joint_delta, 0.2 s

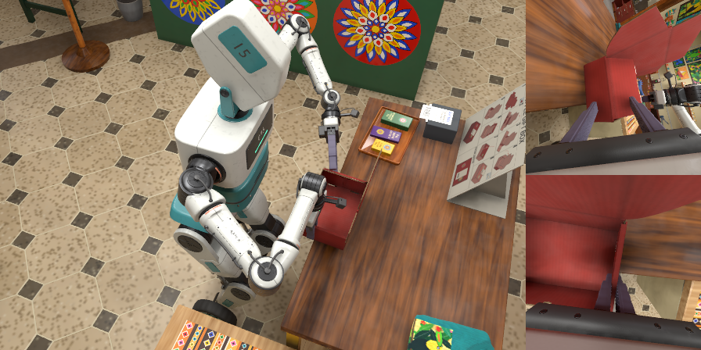R joints 76 32 -81 122 -101 97 91, 352 -90 868, 4 1 -100, -4 -100 -1, 9. L joints 54 91 -86 133 -26 20 -15, 350 144 923, 34 -86 -38, -2 -41 91, 75. Torso joints 330. Base. Camera 544 -918 2233, -25 57 -78, 93 37 -2

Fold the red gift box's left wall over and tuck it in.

R499498497499499501502497 L525477540512227539796503 B500500500
